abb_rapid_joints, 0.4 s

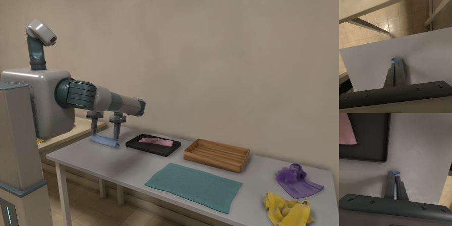R joints 70 2 -86 63 -98 90 -26, 605 56 863, -23 0 -97, -97 5 23, 7. L joints 82 37 -108 81 -83 76 -49, 608 279 862, -24 0 -97, 97 -3 -24, 2. Torso joints 796. Base. Camera -642 -1046 1532, 85 45 -28, 47 -88 1
T_ROB_R: MoveAbsJ [69.8,2.1,-85.9,63.5,-98.1,90.3,-26.3], vmax, fine, tool0;
T_ROB_R: g_MoveTo 7.0;
T_ROB_L: MoveAbsJ [82.3,37.3,-108.2,81.3,-83.2,76.3,-49.2], vmax, fine, tool0;
T_ROB_L: g_MoveTo 2.5;
Set_torso [796.0];
Set_base [0.0,0.0,0.0];

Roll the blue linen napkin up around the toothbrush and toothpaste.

T_ROB_R: MoveAbsJ [69.6,-3.9,-85.3,45.6,-95.1,92.2,-38.0], vmax, fine, tool0;
T_ROB_R: g_MoveTo 5.6;
T_ROB_L: MoveAbsJ [79.7,31.3,-107.3,67.2,-78.4,81.2,-57.6], vmax, fine, tool0;
T_ROB_L: g_MoveTo 2.4;
Set_base [-0.1,-0.2,0.0];
